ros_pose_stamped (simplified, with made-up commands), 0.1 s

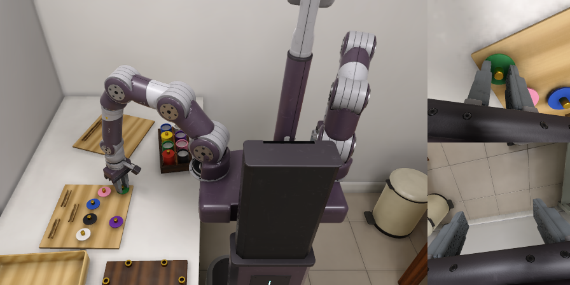R 309 -274 113, 0 0 -100, 0 100 0, 94. L 172 525 31, -1 0 -100, -81 59 0, 24. Base. Camera -732 190 1072, 74 -1 -67, -1 -100 1
right_pose: {position: {x: 0.3092, y: -0.2735, z: 0.1125}, orientation: {x: 0.000, y: -1.000, z: 0.000, w: 0.001}}
right_gripper: {position: 0.0940}
left_pose: {position: {x: 0.1721, y: 0.5247, z: 0.0310}, orientation: {x: 0.452, y: -0.892, z: -0.001, w: 0.003}}
left_gripper: {position: 0.0239}
base: {forward: 0.0000, left: 0.0000, turn_left: 0.000}

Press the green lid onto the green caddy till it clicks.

right_pose: {position: {x: 0.3093, y: -0.2733, z: 0.1126}, orientation: {x: 0.000, y: -1.000, z: 0.000, w: 0.001}}
left_pose: {position: {x: 0.1722, y: 0.5243, z: 0.0309}, orientation: {x: 0.452, y: -0.892, z: -0.001, w: 0.004}}
left_gripper: {position: 0.0000}
base: {forward: -0.0001, left: 0.0000, turn_left: 0.000}
